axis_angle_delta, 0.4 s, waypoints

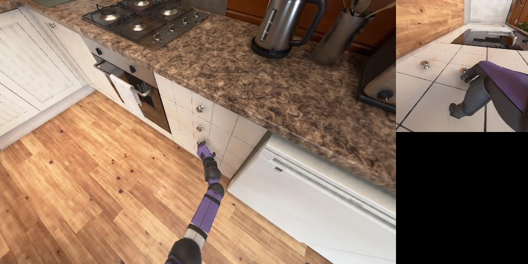R 598 211 68, 79 1 -62, -1 100 1, 66, tips 16 7 122, 21 88 123, 4 88 122, -14 89 119, -28 89 104. Base. Head 36 58. Camera 256 40 880, 43 31 -85, 59 -81 0

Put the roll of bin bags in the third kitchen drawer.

position: 0.1 0.0 0.0; rotation: 0.07 0.77 -0.63 0.2; gripper: 6.6; thumb: 0.0 0.0 0.0; index: 0.0 0.1 -0.1; middle: 0.0 0.0 0.0; ring: 0.1 -0.1 0.0; little: 0.0 0.0 0.0
base: 0.0 0.0 0.0
